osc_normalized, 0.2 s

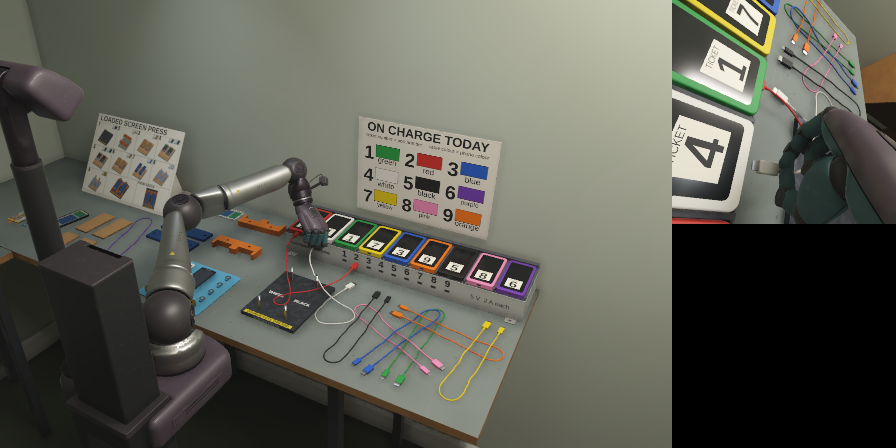R 617 -27 890, -12 11 -99, -31 -95 -7, 0, tips 14 41 107, 19 52 109, 7 45 62, -10 44 56, -22 42 51. Base. Camera -622 -797 1802, 76 42 -49, 49 -87 0

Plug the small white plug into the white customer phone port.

[-0.003, 0.000, 0.001, 0.000, 0.000, 0.000, 1.00, 0.000, 0.000, 0.000, 0.000, 0.000, 0.000, 0.000, 0.000, 0.000, 0.000, 0.000, 0.000, 0.000, 0.000, 0.000, 0.000, 0.000, 0.000]
